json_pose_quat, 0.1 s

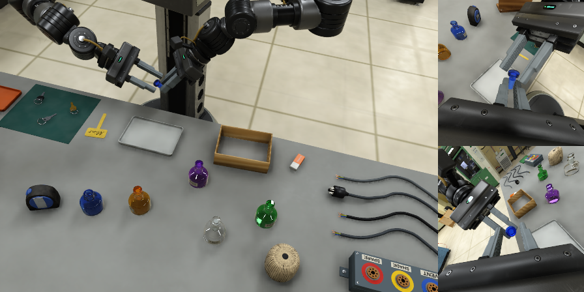R 474 246 980, -24 88 -40, 91 7 -40, 36. L 457 266 961, 44 -53 -72, -77 -64 0, 12. Camera 1121 701 1613, -62 -23 -75, -43 90 8
{"right": {"position": [0.474, 0.246, 0.980], "rotation": [0.499, -0.644, -0.534, -0.226], "gripper": 0.036}, "left": {"position": [0.457, 0.266, 0.961], "rotation": [0.159, 0.841, -0.392, 0.336], "gripper": 0.012}}

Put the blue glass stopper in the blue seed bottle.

{"right": {"position": [0.473, 0.247, 0.980], "gripper": 0.001}, "left": {"gripper": 0.000}}
